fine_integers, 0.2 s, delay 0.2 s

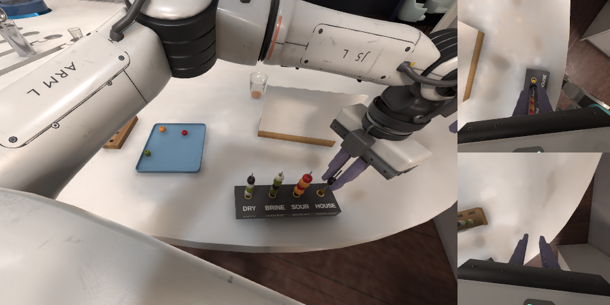R 599 -395 177, 0 0 -100, -24 -97 0, 30. L 412 -134 98, 0 0 -100, -77 -64 0, 16. Base. Head 20 51. Camera 142 26 443, 60 22 -77, 34 -94 0
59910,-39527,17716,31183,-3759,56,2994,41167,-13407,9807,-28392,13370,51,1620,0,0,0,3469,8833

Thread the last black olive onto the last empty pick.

59903,-39526,17718,31183,-3759,54,2994,41160,-13415,6408,-28396,13374,16,1127,2,6,1,3461,8832
